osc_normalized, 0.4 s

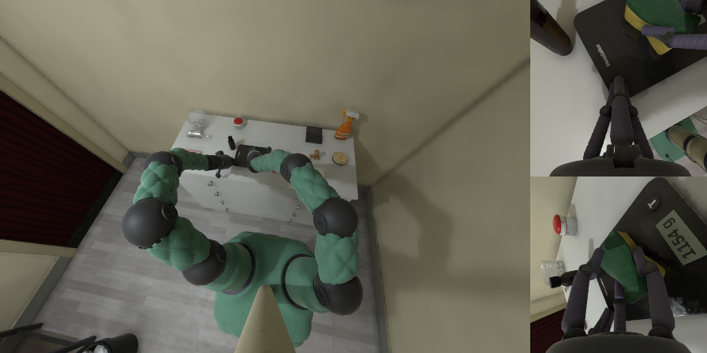R 664 188 48, 74 20 -64, -8 -92 -39, 49. L 593 293 33, 59 -33 -74, -11 -94 33, 2. Camera 38 13 946, 46 8 -88, 17 -99 0

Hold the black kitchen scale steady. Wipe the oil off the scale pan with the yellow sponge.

[-0.011, -0.112, 0.244, 0.003, 0.034, -0.083, 0.06, 0.000, 0.000, 0.000, 0.000, 0.000, 0.000, 1.00]
